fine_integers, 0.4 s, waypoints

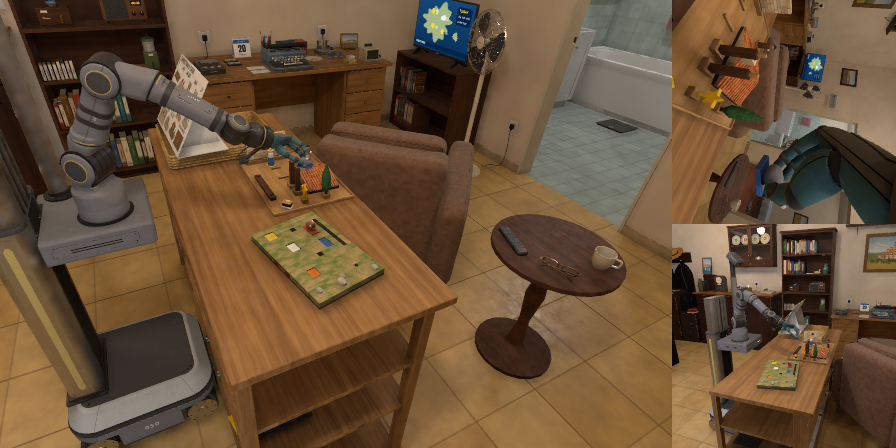R 606 -172 217, 61 -51 -61, 69 72 10, 16, tips 13 25 105, 18 55 106, 3 52 105. Base. Camera 192 -1170 752, 39 72 -58, 89 -45 4
60556,-17164,21711,8917,20566,-3085,1577,1268,2529,10488,1767,5485,10621,301,5247,10545,0,0,0

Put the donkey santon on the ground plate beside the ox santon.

60781,-29558,14659,12733,18217,-4955,93,1300,3164,10374,1735,4998,10499,312,5078,10484,19,-13,0
